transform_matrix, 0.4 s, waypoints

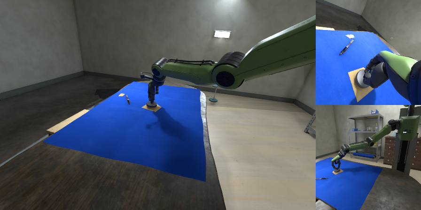R 578 -597 627, 0 0 -100, 41 -91 0, 14, tips 16 32 124, 23 61 125, 6 61 125, -10 42 56. Camera 393 124 939, 18 -89 -42, -97 -23 7
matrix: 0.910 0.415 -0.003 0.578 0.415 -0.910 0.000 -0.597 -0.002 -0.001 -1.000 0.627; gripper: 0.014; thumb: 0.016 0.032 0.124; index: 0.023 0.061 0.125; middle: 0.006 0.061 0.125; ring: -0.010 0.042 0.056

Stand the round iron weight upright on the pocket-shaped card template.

matrix: 0.904 0.427 -0.004 0.578 0.427 -0.904 -0.001 -0.596 -0.004 -0.001 -1.000 0.618; gripper: 0.000; thumb: 0.017 0.052 0.117; index: 0.022 0.050 0.122; middle: 0.006 0.051 0.121; ring: -0.010 0.041 0.056
